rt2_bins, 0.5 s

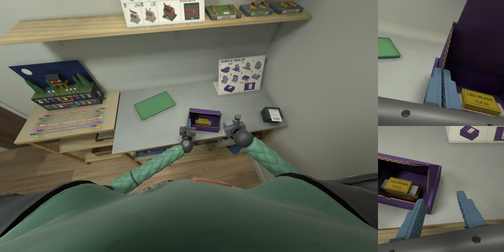R 542 -277 207, 80 0 -60, 18 -95 24, 50. L 633 -23 115, 99 -12 -8, -12 -99 3, 2. Base. Camera 123 -7 888, 51 -2 -86, -3 -100 0

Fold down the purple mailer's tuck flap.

0 154 158 171 72 197 206 139 128 129 128 128 128 128 255 128 128 128
